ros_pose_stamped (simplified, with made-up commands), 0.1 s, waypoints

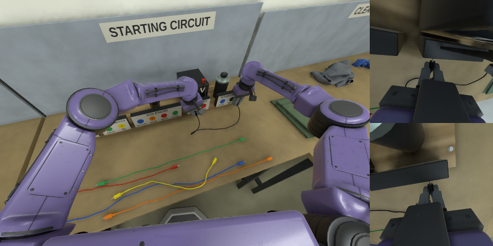R 651 -344 944, 9 2 -100, 23 -97 0, 13. L 595 -107 944, 16 -26 -95, 22 -93 30, 13. Base. Head -5 53. Camera 124 -7 1487, 60 -5 -80, -9 -100 0
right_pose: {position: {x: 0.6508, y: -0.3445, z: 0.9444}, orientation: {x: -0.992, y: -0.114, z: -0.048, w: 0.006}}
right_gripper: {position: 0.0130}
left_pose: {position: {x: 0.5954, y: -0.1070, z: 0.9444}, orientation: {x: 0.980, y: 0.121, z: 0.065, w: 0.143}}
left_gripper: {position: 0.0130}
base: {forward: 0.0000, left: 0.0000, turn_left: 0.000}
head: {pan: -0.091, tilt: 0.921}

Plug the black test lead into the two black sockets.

right_pose: {position: {x: 0.6651, y: -0.3418, z: 0.9424}, orientation: {x: -0.993, y: -0.109, z: -0.049, w: 0.006}}
right_gripper: {position: 0.0002}
left_pose: {position: {x: 0.6097, y: -0.1043, z: 0.9444}, orientation: {x: 0.980, y: 0.118, z: 0.066, w: 0.144}}
left_gripper: {position: 0.0001}
head: {pan: -0.093, tilt: 0.908}
